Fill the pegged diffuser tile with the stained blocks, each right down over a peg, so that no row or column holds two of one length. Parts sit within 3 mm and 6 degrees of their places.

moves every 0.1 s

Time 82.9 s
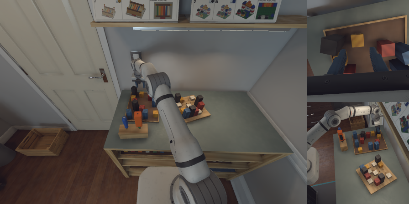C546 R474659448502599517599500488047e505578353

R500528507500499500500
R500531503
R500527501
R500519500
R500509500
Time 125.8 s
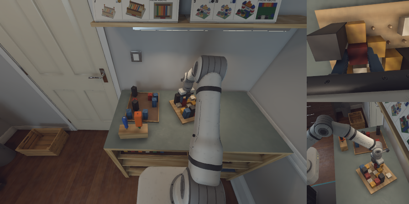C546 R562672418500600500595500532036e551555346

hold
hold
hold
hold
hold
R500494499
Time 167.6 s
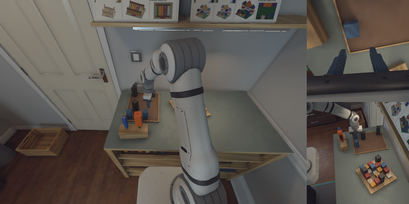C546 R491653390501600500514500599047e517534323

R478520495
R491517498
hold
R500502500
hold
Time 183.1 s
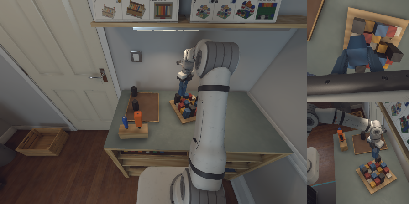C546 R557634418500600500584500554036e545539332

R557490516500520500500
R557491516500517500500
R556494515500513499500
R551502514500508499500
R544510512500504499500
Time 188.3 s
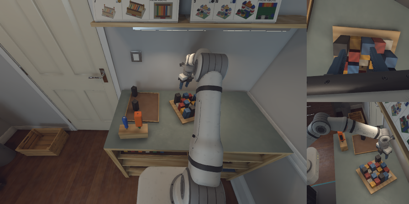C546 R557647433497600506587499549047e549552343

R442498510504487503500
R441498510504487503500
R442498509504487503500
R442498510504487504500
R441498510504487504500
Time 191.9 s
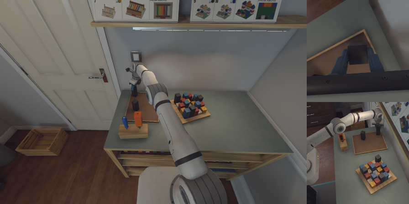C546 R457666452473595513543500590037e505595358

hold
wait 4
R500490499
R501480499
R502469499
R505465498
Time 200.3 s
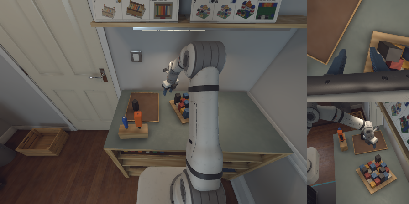C546 R525649417492599514582499557047e534538331

R444501492496490497500
R443500493496490497500
R443500492496490497500
R444500492496490497500
R444501492496490497500
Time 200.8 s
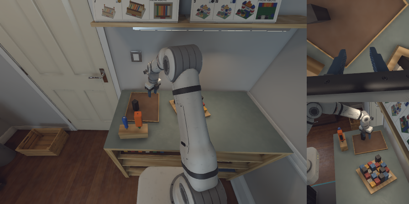C546 R496649413496600505571499571047e520542333

R444502493496491497500
R444504493497492497500
R448509493498494498500
R453516494499497499500
R465521496
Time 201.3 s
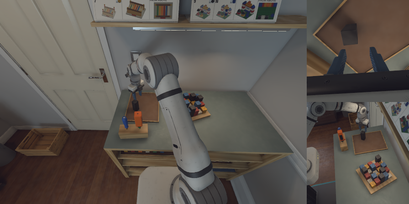C546 R469653410501600500562499579047e505550335

R481521498500499500500
R494515500
R500507500
R500502500
hold
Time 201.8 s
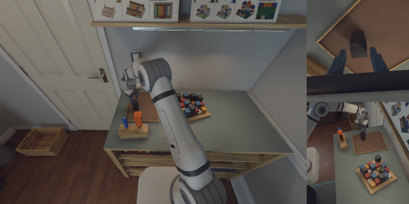C546 R464660409501600500561499579047e501554337

hold
R501505500500499500500
R501509500
R501513501500499500500
R501513501500499500500
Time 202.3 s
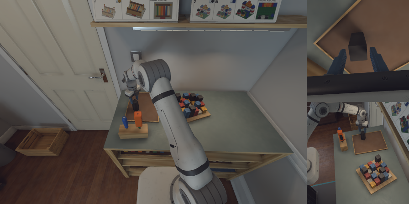C546 R464664410501600500560499580047e501555338

R501512500
R500509499
R500505500
hold
hold
R500499500500500500481
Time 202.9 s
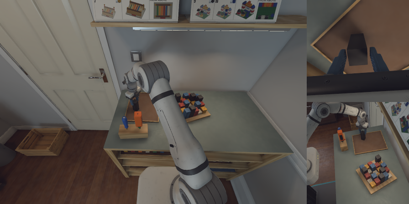C546 R464667410501600500560499580047e500557339

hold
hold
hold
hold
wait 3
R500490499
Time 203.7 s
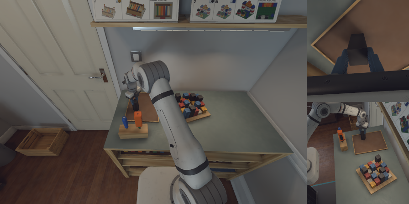C546 R464667410501600500560499580036e500557339

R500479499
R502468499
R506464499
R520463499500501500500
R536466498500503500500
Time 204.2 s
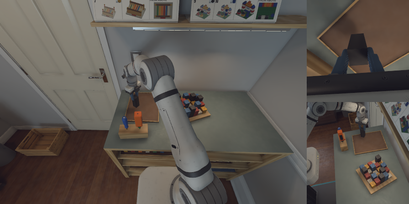C546 R468652409501600501560499580036e504550335

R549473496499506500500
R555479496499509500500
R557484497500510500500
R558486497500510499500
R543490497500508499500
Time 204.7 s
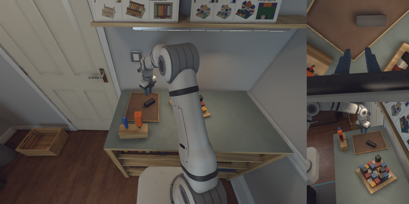C546 R494641408500600500571500571028e519538329

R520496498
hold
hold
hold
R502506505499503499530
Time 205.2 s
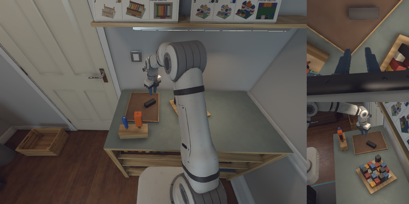C546 R500640407501600500573499568028e521537328

R502512511498507499500
R503516513496514497500
R503514512494520496500
R503513510492524496500
R503512509491526496500
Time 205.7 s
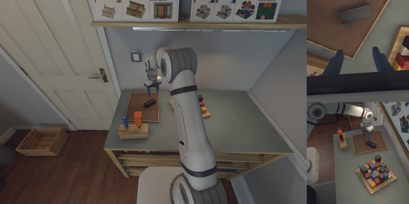C546 R501647413505599491589500546058e520546337

R503512509491526497500
R502512509491526498500
R501512509491525499500
R500512509491525499500
R500511509491525500500
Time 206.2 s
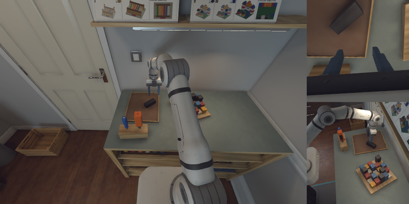C546 R502653417500596474600500502058e520560348

R500511509491526501500
R500512509491526502500
R499512509491525503500
R499512509492525504500
R499512510492525505500
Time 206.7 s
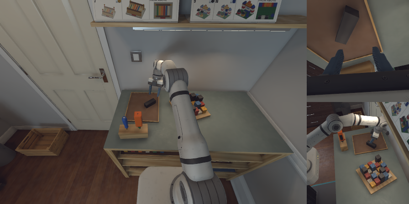C546 R501659422483591462591500458058e525574357

R499512510492526506500
R498513510493525506500
R498516510494524506500
R498518511495522506500
R499520509497515504500
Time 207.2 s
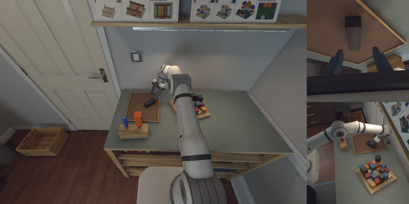C546 R501667427458584465565501424058e532584361

R500518505499506502500
R500511501
hold
hold
hold
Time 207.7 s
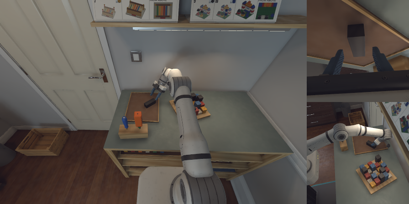C546 R501672429454582466560501420058e533587362

R498507499500499500500
R496514498500498500500
R496521498
R498522500
R500521500
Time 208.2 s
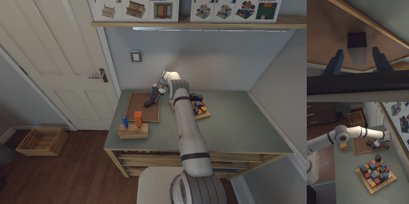C546 R499680428455582465562501421058e532592363

R500517500
R500512499
R500509499
hold
hold
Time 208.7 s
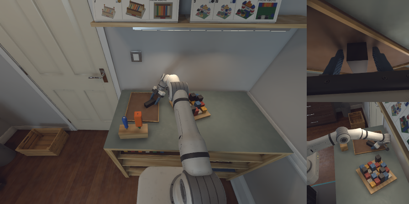C546 R499685428455582465562501421058e532596364

hold
R500500500500500500470
hold
hold
hold
hold
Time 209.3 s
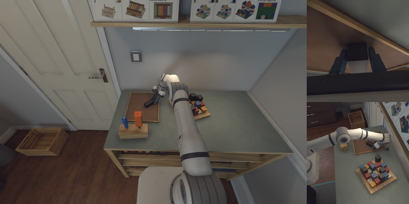C546 R499685428455582465562501421038e532596364

hold
hold
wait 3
R500491500
R500482500
R500474500
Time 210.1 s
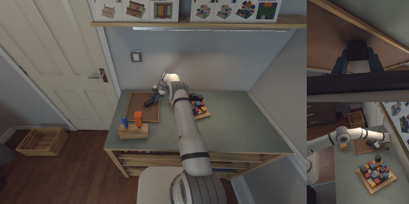C546 R499682428455582466562501421036e532594364

R500473499
R499476498502500498500
R499481498504500495500
R499486498507500491500
R500492498508500489500
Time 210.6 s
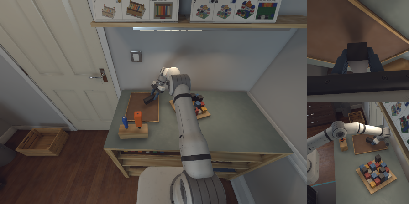C546 R499672428461587470562501421036e530582360

R500495499510500487500
R500496499510501486500
R500496499510501486500
R500496499510500487500
R500496499511500487500
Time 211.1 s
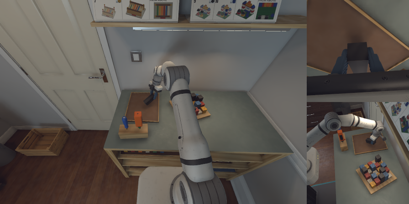C546 R499670427482597486562501421036e524568354

R500496498511500486500
R500496497510501486500
R500496498510501486500
R501495499510500486500
R500495498510500486500
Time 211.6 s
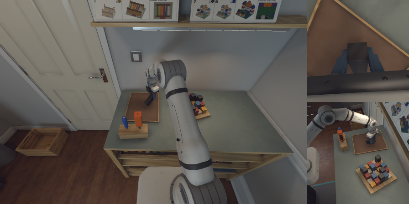C546 R499668426506600505562500421036e517559347

R500495498511501486500
R500495498511501486500
R500494498510500486500
R500495498510500486500
R500495498510501486500
